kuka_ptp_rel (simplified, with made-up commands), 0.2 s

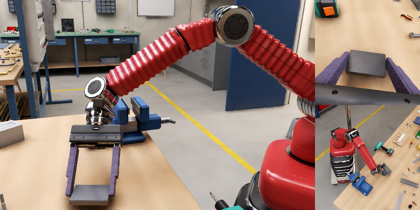R joints -32 49 75 56 66 67, 504 546 880, -35 67 -66, 89 45 -2, 90. Camera 107 989 1288, 43 -85 -32, -89 -45 1

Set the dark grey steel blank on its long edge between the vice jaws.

PTP_REL {A1 -1.92, A2 -2.49, A3 -0.59, A4 -9.04, A5 -2.18, A6 9.07}
GRIP(79.9)
